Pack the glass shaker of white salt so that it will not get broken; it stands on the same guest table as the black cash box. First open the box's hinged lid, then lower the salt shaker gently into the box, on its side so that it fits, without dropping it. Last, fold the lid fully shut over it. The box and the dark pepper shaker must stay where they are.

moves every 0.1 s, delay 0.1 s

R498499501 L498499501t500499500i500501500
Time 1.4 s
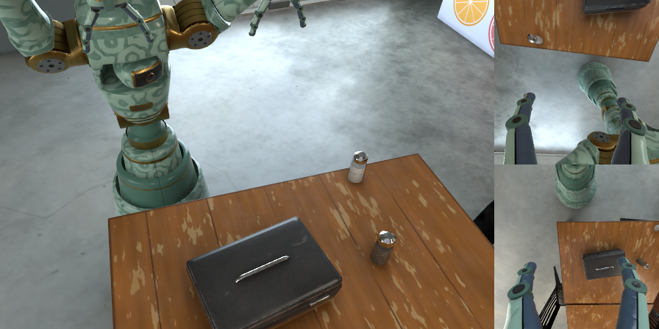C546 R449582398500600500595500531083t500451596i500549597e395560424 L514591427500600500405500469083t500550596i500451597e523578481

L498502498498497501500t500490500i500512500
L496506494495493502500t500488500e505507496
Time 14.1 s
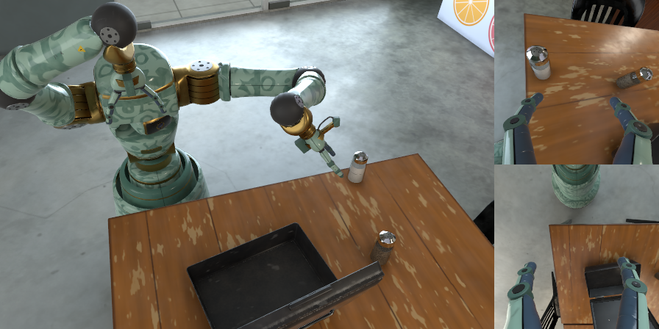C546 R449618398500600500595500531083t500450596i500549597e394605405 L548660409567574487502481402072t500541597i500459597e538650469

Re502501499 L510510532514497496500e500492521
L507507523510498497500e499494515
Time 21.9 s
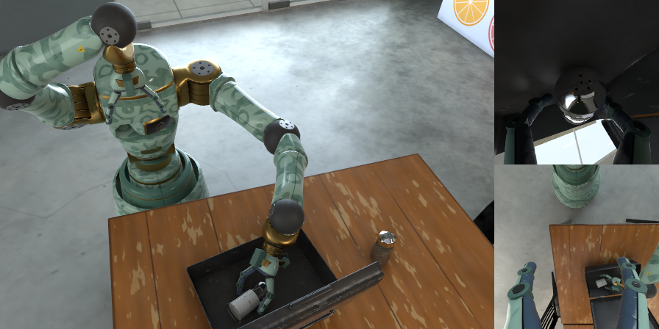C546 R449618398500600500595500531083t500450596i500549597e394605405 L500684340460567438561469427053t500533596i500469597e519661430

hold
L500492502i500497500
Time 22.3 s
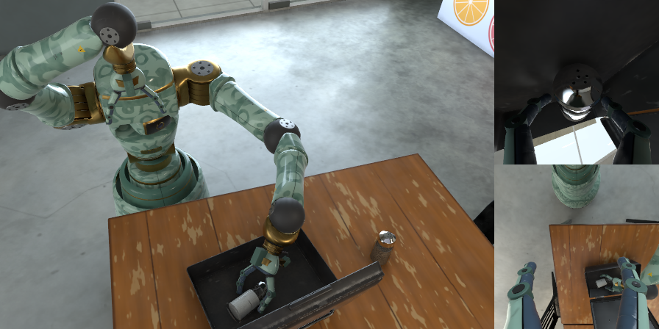C546 R449618398500600500595500531083t500450596i500549597e394605405 L500682341460567438561469427054t500532596i500468597e519661430

L502464506500499499500
L503464504498498496500i500501500
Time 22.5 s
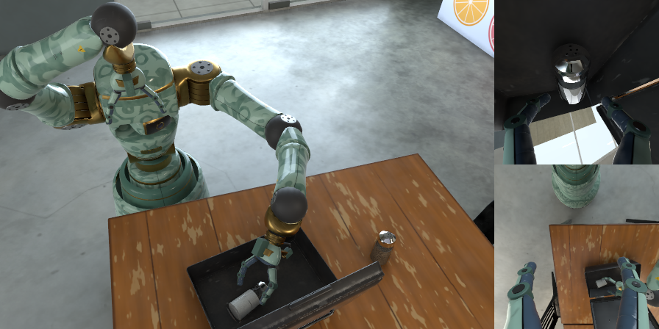C546 R449618398500600500595500531083t500450596i500549597e394605405 L501674342460567438561469427055t500532596i500467597e520658431

L506467500495497491500
L508471497493496488500
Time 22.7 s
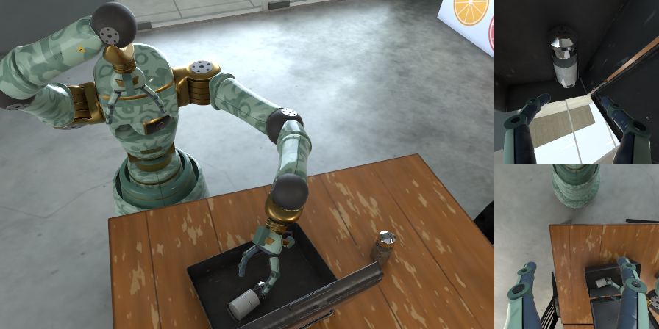C546 R449618398500600500595500531083t500450596i500549597e394605405 L502667342464568436561465429055t500532596i500467597e521654431

L508476496492496486500e499482501
L508479495492495485500e498485500
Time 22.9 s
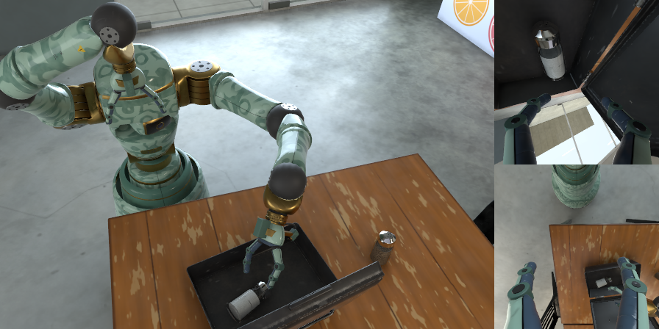C546 R449618398500600500595500531083t500450596i500549597e394605405 L504661341472567431559455433054t500532596i500468597e521651431

L508480495492495485500
L508481495492495485500
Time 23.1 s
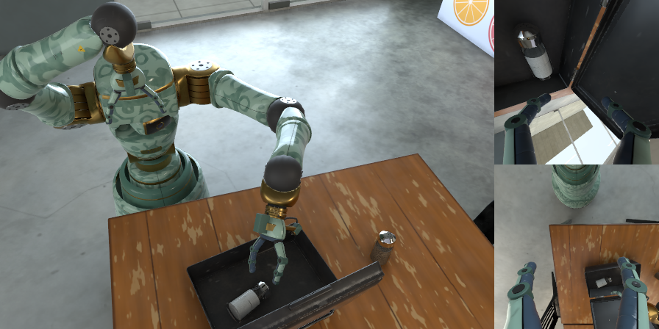C546 R449618398500600500595500531083t500450596i500549597e394605405 L506657339483565426556445438054t500532596i500468597e521647432

L508480495491495485500
L508480495491495485500
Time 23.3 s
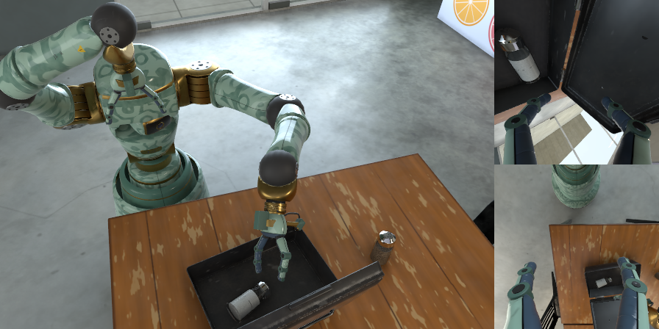C546 R449618398500600500595500531083t500450596i500549597e394605405 L509653338492562422551435444054t500532596i500468597e521645432

L508480495492495485500
L508480495492496485500
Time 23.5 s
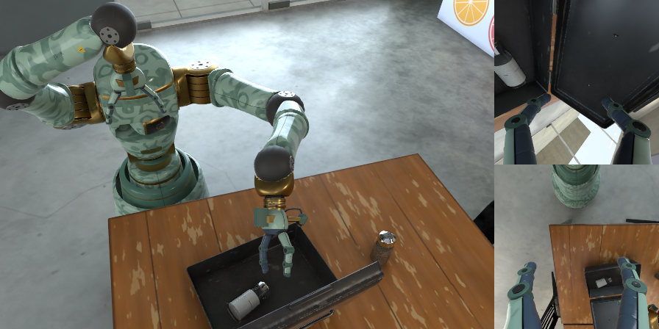C546 R449618398500600500595500531083t500450596i500549597e394605405 L511649337502556417546426450054t500532596i500468597e520643432

L508481495492495485500
L508481495492495485500
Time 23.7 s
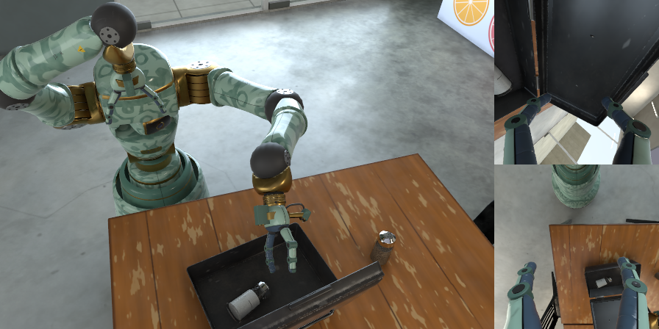C546 R449618398500600500595500531083t500450596i500549597e394605405 L513644335511551414538419456054t500532596i500468597e520641432

L508481495492495485500
L509480495492495485500
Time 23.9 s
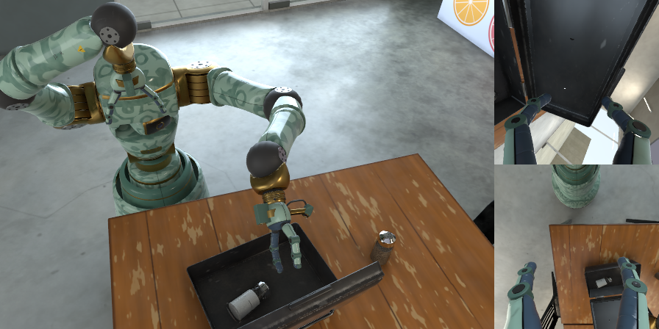C546 R449618398500600500595500531083t500450596i500549597e394605405 L515640334519544412530412463054t500532596i500468597e519639432

L508481495492495485500
L507483496493496487500
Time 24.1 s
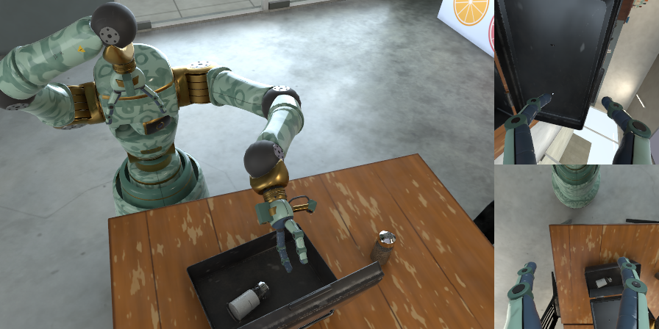C546 R449618398500600500595500531083t500450596i500549597e394605405 L517636332527536411522407469054t500532596i500468597e518638431

L505487497494497490500
L503491499496498494500
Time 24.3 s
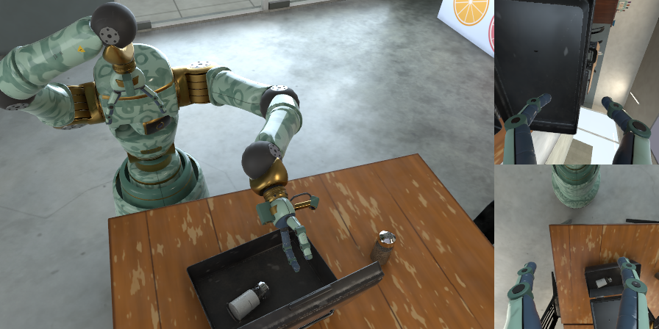C546 R449618398500600500595500531083t500450596i500549597e394605405 L519633331532529410514404475054t500532596i500468597e517637430

hold
hold
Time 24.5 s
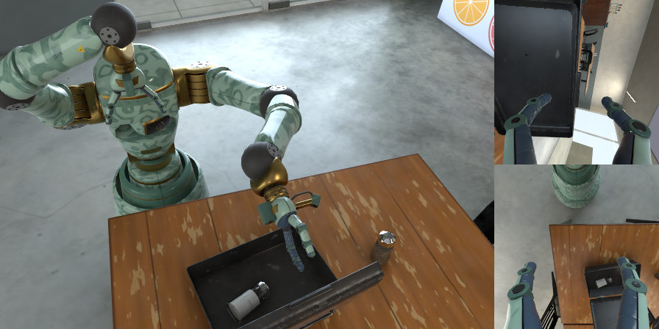C546 R449618398500600500595500531083t500450596i500549597e394605405 L520631331535525410511403477054t500532596i500468597e516637430

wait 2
L504505491t500496500i500505500
L510510481
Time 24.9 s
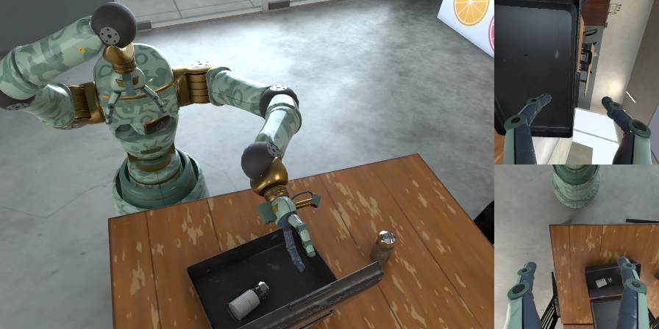C546 R449618398500600500595500531083t500450596i500549597e394605405 L520631331535525410511403477054t500532596i500468597e516637430

L512511477i500505500
L511511479t500498500
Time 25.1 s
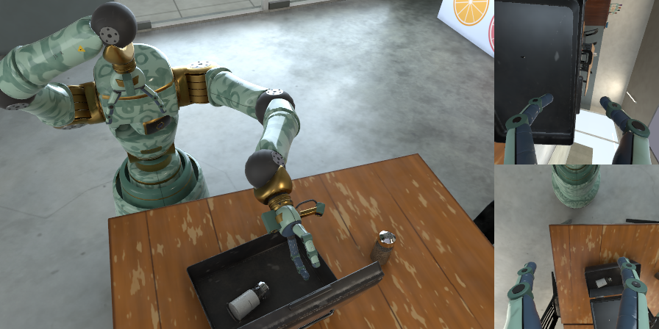C546 R449618398500600500595500531083t500450596i500549597e394605405 L522634326534525410511403477048t500530596i500471597e513638427

L507510485
L504509491t500498500
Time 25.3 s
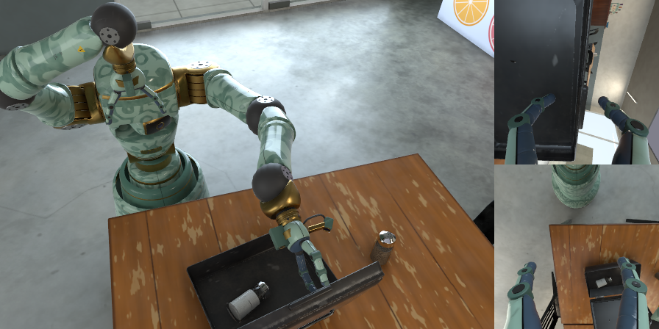C546 R449618398500600500595500531083t500450596i500549597e394605405 L525636321534526410511403477045t500529596i500473597e508640422

L502508497t500495500i500510499
L499508502t500499500i500501500
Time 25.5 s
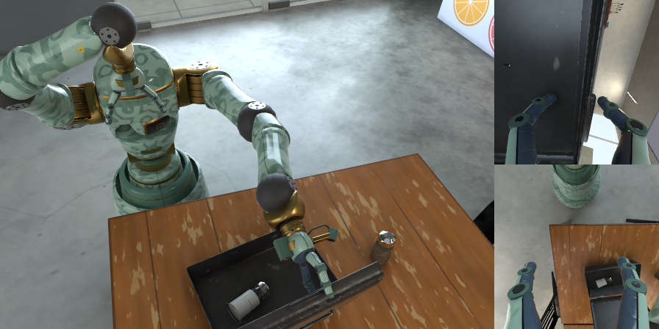C546 R449618398500600500595500531083t500450596i500549597e394605405 L526638319534525410511403477044t500528596i500473597e504641419

L497505507
L495501512i500495501
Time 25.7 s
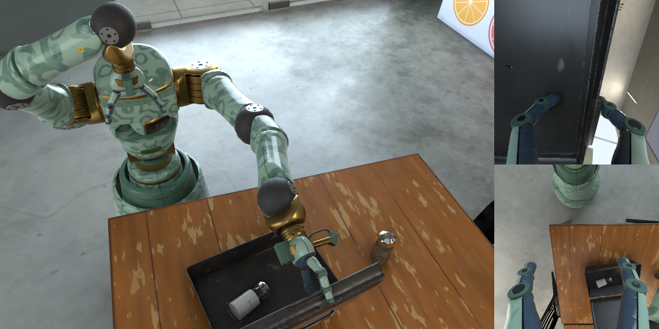C546 R449618398500600500595500531083t500450596i500549597e394605405 L526640318534525410511403477038t500526596i500478596e504642419

L491497518502500501500
L488494525504500502500t500495500i500499500e522493517
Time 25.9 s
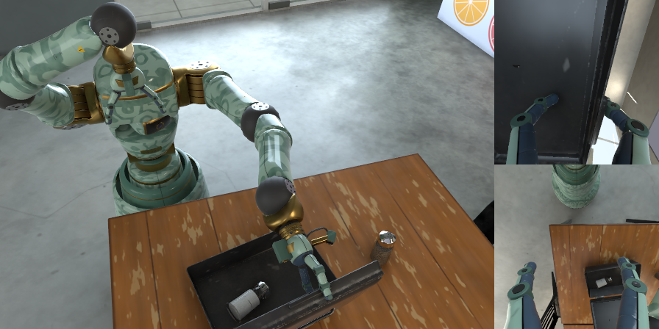C546 R449618398500600500595500531083t500450596i500549597e394605405 L525640320534525410511403477045t500531596i500475597e507642422

L486494529506500503500t500493500e520491521
L485495531507500503500t500492500e517490518
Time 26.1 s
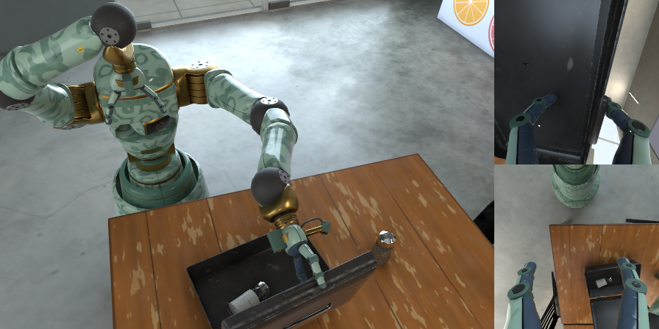C546 R449618398500600500595500531083t500450596i500549597e394605405 L523639325534528410512404474047t500531596i500473597e513640426

L485497532508500503500t500492500
L484498532508500504500
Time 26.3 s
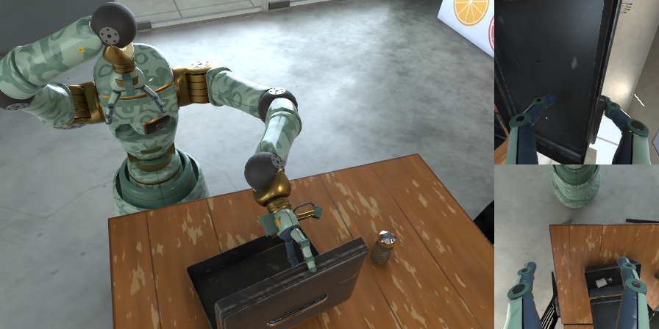C546 R449618398500600500595500531083t500450596i500549597e394605405 L520638331533534412514406469045t500530597i500474597e517638430

L484500532508500504500t500493499
L484502531508500504500
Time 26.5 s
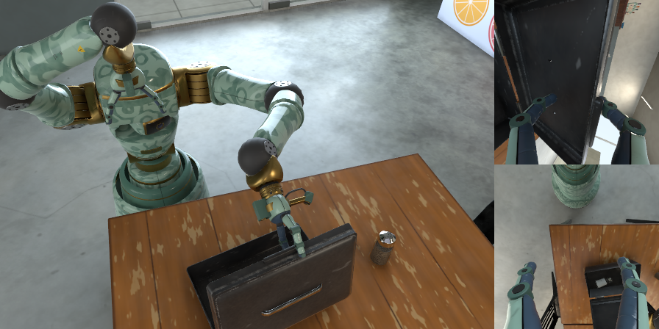C546 R449618398500600500595500531083t500450596i500549597e394605405 L517638338533540414517408464041t500525597i500474597e520636434

L485506531508500504500t500499500
L485510530507500503500t500502500
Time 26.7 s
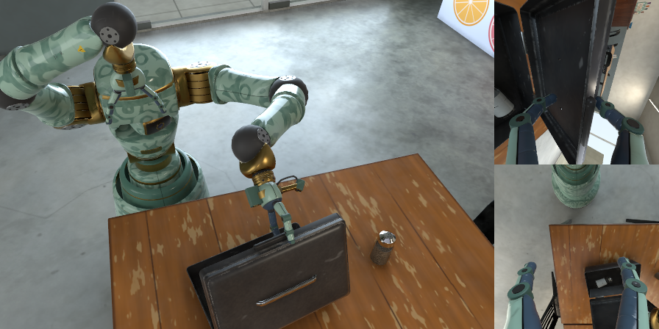C546 R449618398500600500595500531083t500450596i500549597e394605405 L514639345531546417519411458038t500523596i500474597e523636438

L486517528505500502500t500504500
L487523526503500502500t500504500
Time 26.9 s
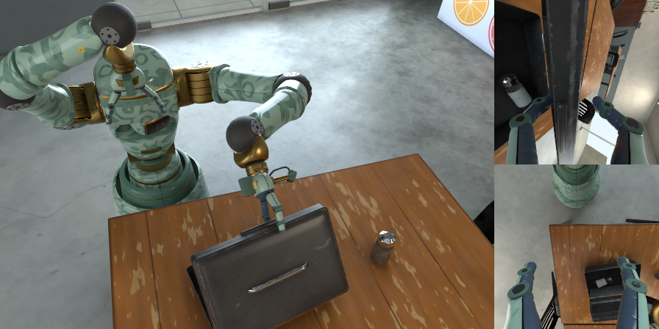C546 R449618398500600500595500531083t500450596i500549597e394605405 L511642352530551420522414453040t500523596i500472597e525636441

L489528523502500501500
L490528519
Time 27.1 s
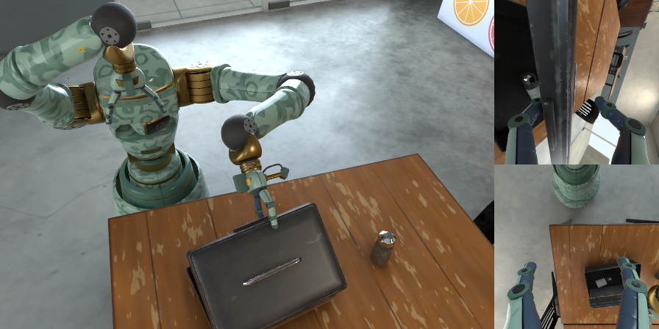C546 R449618398500600500595500531083t500450596i500549597e394605405 L508647357530553421523416452043t500525596i500472597e527638444

L491525516i500503500e506509507
L492521514e504506506
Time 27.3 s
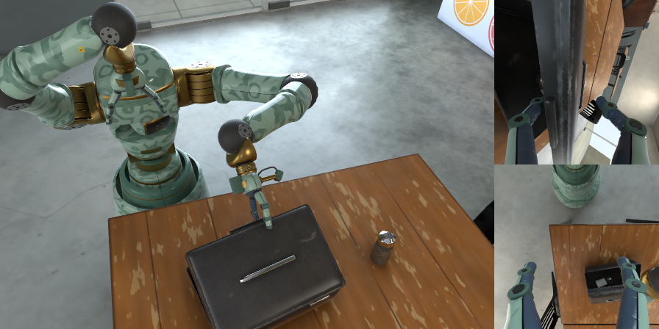C546 R449618398500600500595500531083t500450596i500549597e394605405 L506653361530554421523416451044t500527596i500472597e529641446

L494518512i500504499
L495516509i500505499
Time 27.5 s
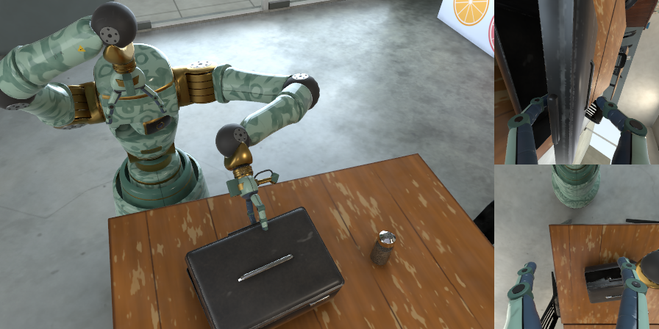C546 R449618398500600500595500531083t500450596i500549597e394605405 L505658364529554421523416451045t500527596i500471597e531642448

L496513507
L496512506i500506499
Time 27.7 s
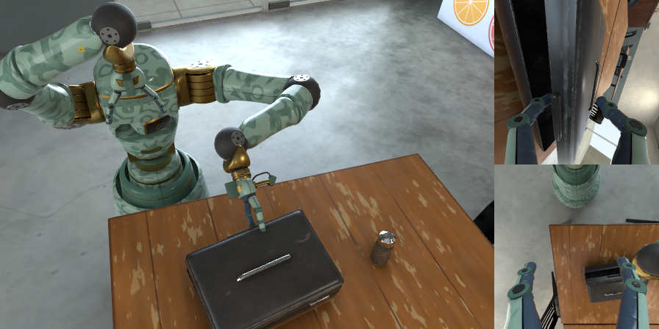C546 R449618398500600500595500531083t500450596i500549597e394605405 L504662366529554421523416451044t500527596i500472597e531643449

L497511504i500506500
L498511503
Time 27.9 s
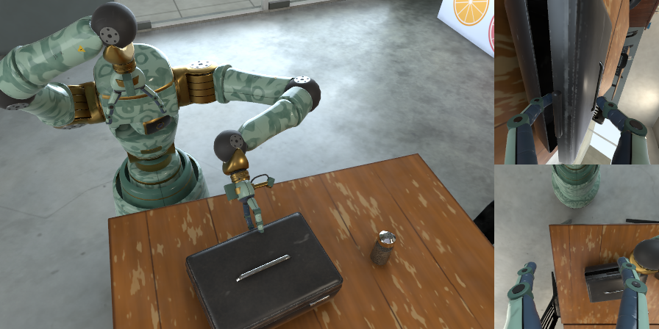C546 R449618398500600500595500531083t500450596i500549597e394605405 L503665367529554421523416451044t500527596i500472597e532645449

L498510502i500506500
L498510502
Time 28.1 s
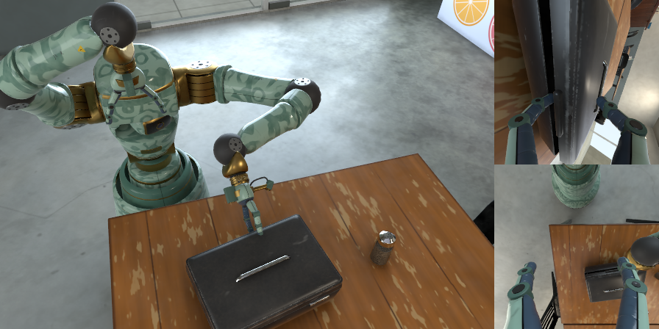C546 R449618398500600500595500531083t500450596i500549597e394605405 L503668368529554421523416451043t500527596i500473597e532646449

hold
L499501501
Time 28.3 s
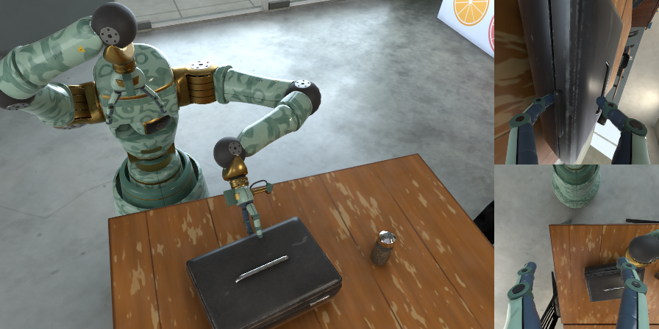C546 R449618398500600500595500531083t500450596i500549597e394605405 L503670368529554421523416451042t500527596i500474597e532647449

hold
hold
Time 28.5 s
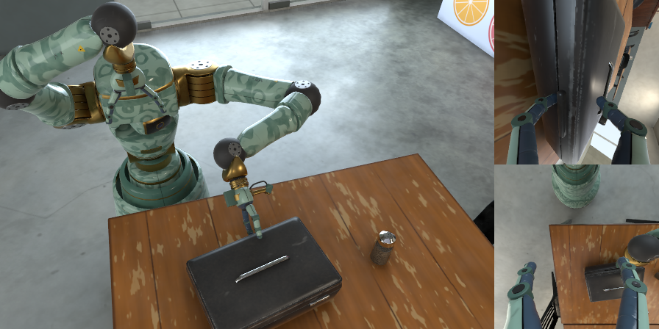C546 R449618398500600500595500531083t500450596i500549597e394605405 L503671368529554421523416451040t500527596i500476597e532647449

L495495509t500505500i500496500
L491489517t500516500i500482500
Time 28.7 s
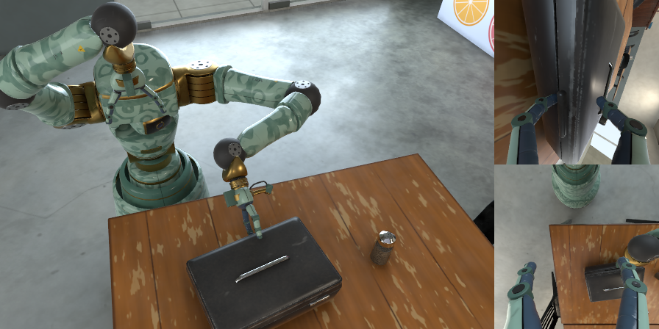C546 R449618398500600500595500531083t500450596i500549597e394605405 L503671368529554421523416451040t500527596i500476597e532647449

L490479520t500521500i500473499
Re502501499 L491470518i500479499e500484506
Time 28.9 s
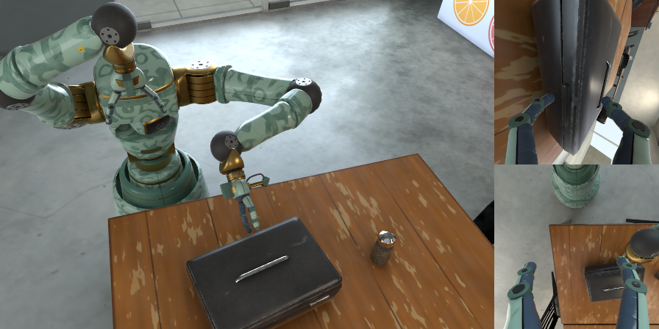C546 R449618398500600500595500531083t500450596i500549597e394605405 L501668372529554421523416451059t500537597i500467598e533647450

L492465516t500509500
L492464514t500503500
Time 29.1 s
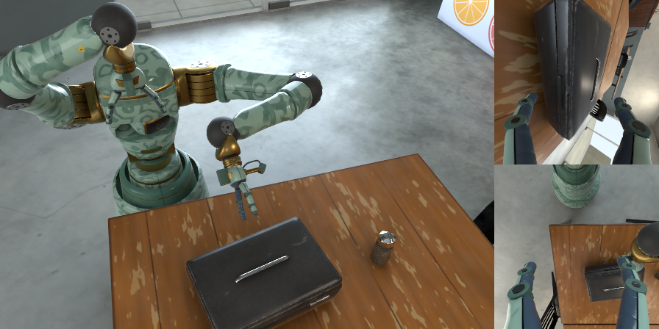C546 R449618398500600500595500531083t500450596i500549597e394605405 L499661376529554421523416451083t500548596i500452597e533643452

L494470511
L495479508
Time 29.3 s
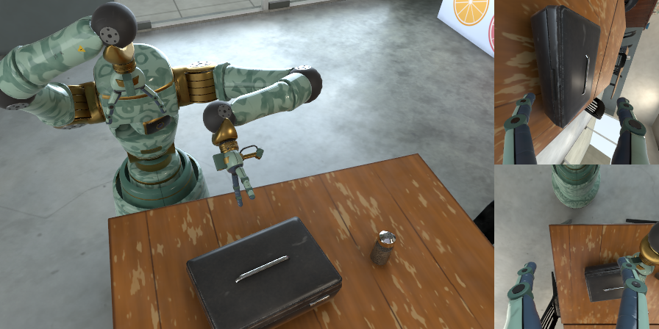C546 R449618398500600500595500531083t500450596i500549597e394605405 L498653379529554421523416451083t500550597i500451596e533640453

L497489505
L498495502
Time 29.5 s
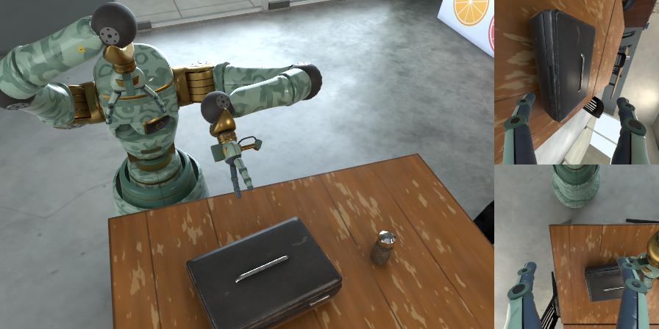C546 R449618398500600500595500531083t500450596i500549597e394605405 L497650380529554421523416451083t500550596i500451596e532638454

hold
hold
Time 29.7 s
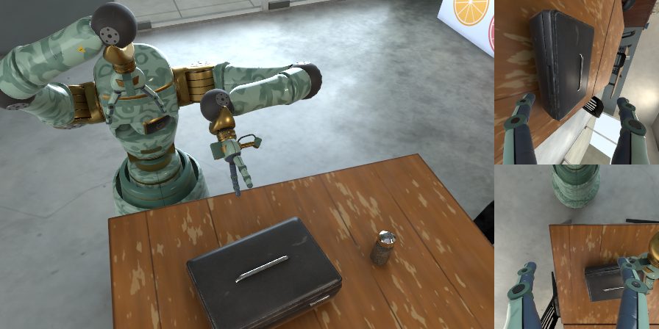C546 R449618398500600500595500531083t500450596i500549597e394605405 L497649380529554421523416451083t500550596i500451596e532638454

hold
hold
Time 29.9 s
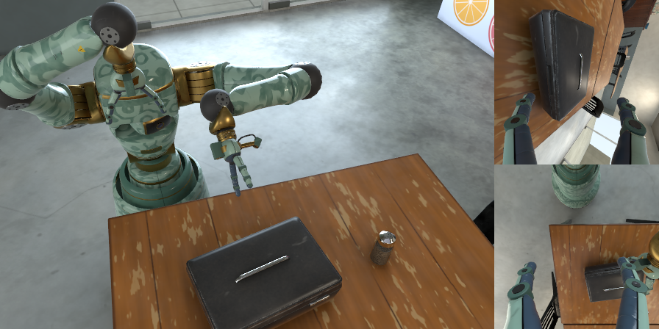C546 R449618398500600500595500531083t500450596i500549597e394605405 L497649380529554421523416451083t500550596i500451596e532637454

hold
hold
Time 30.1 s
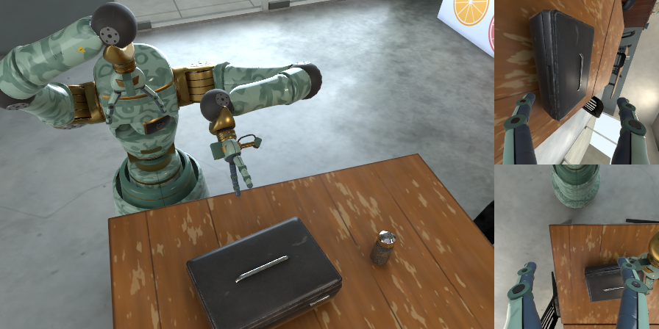C546 R449618398500600500595500531083t500450596i500549597e394605405 L497649380529554421523416451083t500550596i500451596e532637454

hold
hold
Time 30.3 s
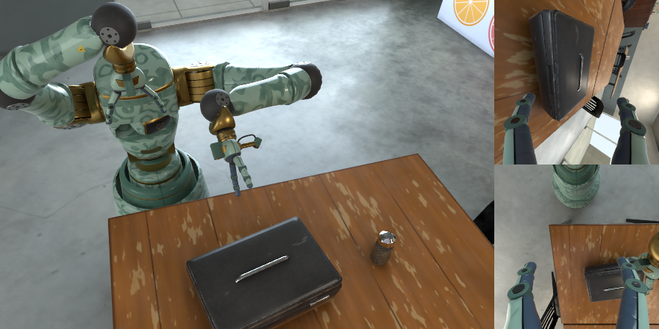C546 R449618398500600500595500531083t500450596i500549597e394605405 L497649380529554421523416451083t500550596i500451596e532638454

done
